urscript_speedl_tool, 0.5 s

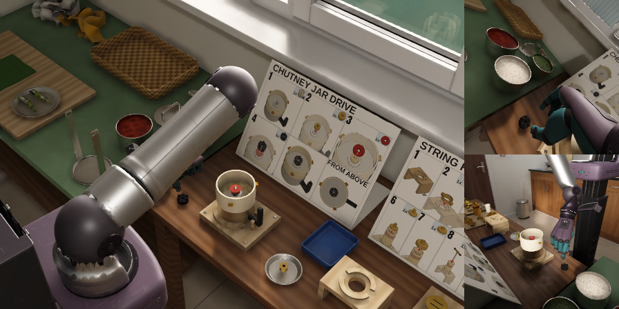R -138 1230 1135, 0 100 0, 31 0 95, 22, tips 16 21 124, 15 73 125, 7 43 71, -10 42 61, -22 40 55. Base. Camera 1313, 0 71 71, 100 0 0

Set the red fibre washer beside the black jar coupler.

speedl(in_tool([-0.145, -0.005, -0.136, -0.01, 0.00, 0.53]), a=5)
rq_move(195)
set_thumb([0.000, 0.000, 0.000])
set_index([0.000, 0.000, 0.000])
set_middle([0.000, 0.000, 0.004])
set_ring([0.000, -0.004, 0.010])
set_little([0.002, -0.003, 0.006])
set_base([0.000, 0.000, 0.000])
